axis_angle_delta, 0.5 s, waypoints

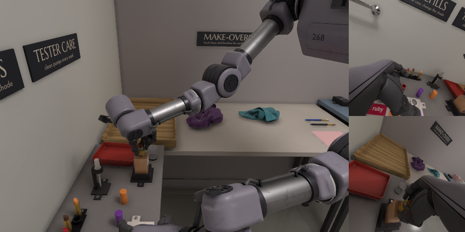R 539 -299 120, 0 0 -100, -75 -66 0, 30, tips 15 24 124, 22 69 125, 5 69 125, -11 40 66, -27 38 59. L 623 26 147, -11 -81 -58, -99 14 0, 54, tips 15 0 124, 25 -93 126, 5 -43 74, -11 -40 66, -27 -38 59. Base. Camera 710 364 574, -38 -82 -43, -91 41 2

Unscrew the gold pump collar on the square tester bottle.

right position: 0.0 0.1 0.0; rotation: 0.00 0.00 1.00 12.9; gripper: 2.2; thumb: 0.0 0.3 0.0; index: 0.0 -0.5 -0.1; middle: 0.0 -0.4 -0.1; ring: 0.0 0.0 0.0; little: 0.0 0.0 0.0
left position: 0.0 -0.1 0.0; gripper: 5.4; thumb: 0.0 0.0 0.0; index: 0.0 0.0 0.0; middle: 0.0 0.0 0.0; ring: 0.0 0.0 0.0; little: 0.0 0.0 0.0
base: 0.0 0.0 0.0
